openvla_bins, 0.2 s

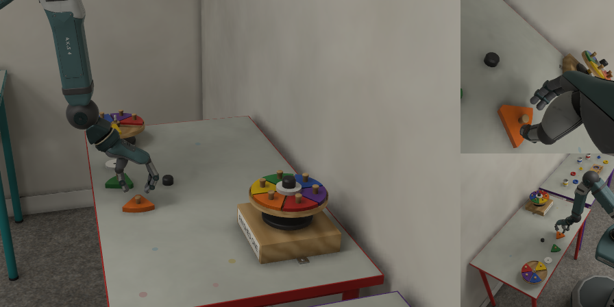R -238 84 1513, -1 91 41, 100 -3 8, 38, tips 15 20 124, 24 74 125, 7 73 125. Base. Camera 761, 0 -91 -41

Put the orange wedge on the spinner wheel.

128 129 128 128 128 128 102 128 128 128 128 128 128 128 128 128 128 128 128
